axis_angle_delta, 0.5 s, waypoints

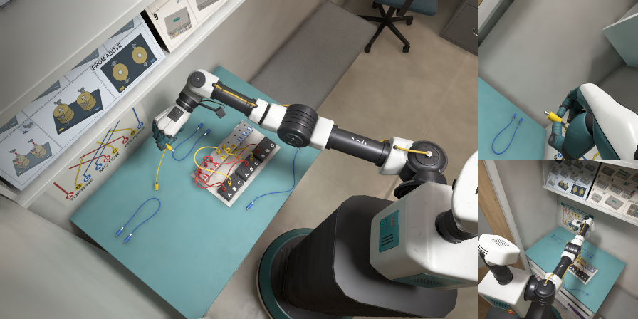R 715 -163 300, 29 41 -86, 30 82 49, 1, tips 18 34 106, 18 57 108, 6 44 67, -10 42 59, -21 40 54. Base. Camera 442 261 1272, 4 -41 -91, -98 -20 5

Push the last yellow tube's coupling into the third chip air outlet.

position: 3.7 -5.6 -3.9; rotation: -0.78 -0.63 0.04 31.3; gripper: 0.0; thumb: 0.0 0.7 -0.3; index: 0.1 -0.7 -0.3; middle: 0.0 0.1 -0.3; ring: -0.1 0.1 -0.3; little: 0.0 0.1 -0.2
base: 0.0 0.0 0.0
